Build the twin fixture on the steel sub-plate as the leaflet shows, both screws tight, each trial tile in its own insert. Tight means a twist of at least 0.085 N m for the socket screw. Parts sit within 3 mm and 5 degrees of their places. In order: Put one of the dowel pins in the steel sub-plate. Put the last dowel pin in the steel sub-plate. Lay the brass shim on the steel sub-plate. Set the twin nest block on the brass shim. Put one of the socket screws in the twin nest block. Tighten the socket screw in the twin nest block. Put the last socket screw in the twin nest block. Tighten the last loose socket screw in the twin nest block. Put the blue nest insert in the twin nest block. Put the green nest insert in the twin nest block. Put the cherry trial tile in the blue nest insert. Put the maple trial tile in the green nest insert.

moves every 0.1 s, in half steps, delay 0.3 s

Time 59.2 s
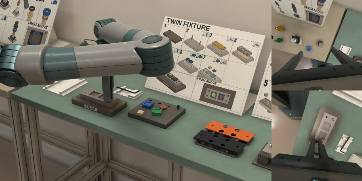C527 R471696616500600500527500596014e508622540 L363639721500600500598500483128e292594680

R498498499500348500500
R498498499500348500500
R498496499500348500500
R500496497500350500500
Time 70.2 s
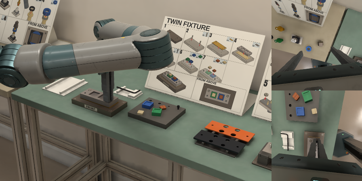C527 R470696615500600500437499423008e508617540 L363639721500600500598500483128e292594680

R501496498501488498515
R501496498501472498506
R500496500500432500500
R498496499500394500500
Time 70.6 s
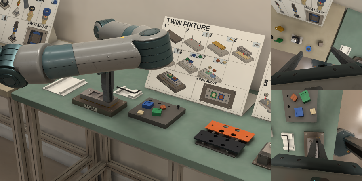C527 R470696615500600500435500424008e508617540 L363639721500600500598500483128e292594680

R497498500500366500500
R498498499500354500500
R497498498500350500500
R497498498500348500500
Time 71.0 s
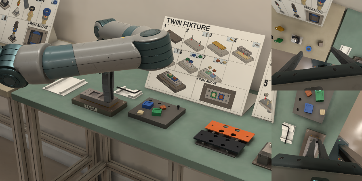C527 R471696615500600500469500405014e508617540 L363639721500600500598500483128e292594680

R497498498500348500500
R498498499500348500500e505518503
R498498499500348500500
R498498499500348500500
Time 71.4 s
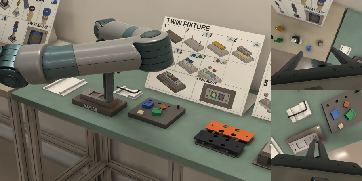C527 R471696616500600500550500413014e508618540 L363639721500600500598500483128e292594680

R498498499500348500500
R497498498500348500500
R497498498500348500500
R497498498502348501500
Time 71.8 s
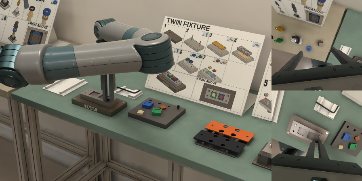C527 R471696616500600500598500481014e508620540 L363639721500600500598500483128e292594680

R500498497502348501500e500512503
R500496497502348501500
R498498499500346500500
R498498499501346498500
